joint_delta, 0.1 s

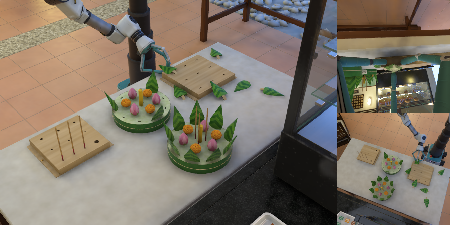R joints 55 63 -122 115 -40 -54 69, 493 -216 17, 82 15 -56, 19 85 50, 40, tips 0 -26 167, 23 13 167, -23 13 167. Torso joints 458. Base. Camera 1703 -1269 1056, -59 51 -62, 66 75 -1

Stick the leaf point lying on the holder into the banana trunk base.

R500500500500500500500497t500502500i498499500m502499500
